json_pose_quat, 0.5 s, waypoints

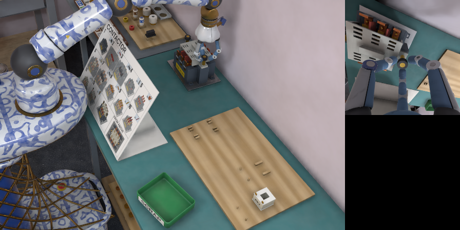R 689 -52 988, 0 -1 -100, -18 -98 1, 28, tips 0 -22 146, 19 11 147, -19 11 146. Base. Camera -54 -1100 2006, 35 59 -73, 88 -47 4
{"arm": {"position": [0.689, -0.052, 0.988], "rotation": [0.004, 0.996, -0.089, 0.000], "gripper": 0.028, "thumb": [0.000, -0.022, 0.146], "index": [0.019, 0.011, 0.147], "middle": [-0.019, 0.011, 0.146]}, "base": [0.000, 0.000, 0.000]}

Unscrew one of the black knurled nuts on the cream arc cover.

{"arm": {"position": [0.688, -0.052, 0.988], "rotation": [0.004, 1.000, -0.031, 0.000], "gripper": 0.019, "thumb": [0.000, -0.018, 0.146], "index": [0.014, 0.008, 0.147], "middle": [-0.015, 0.009, 0.146]}}
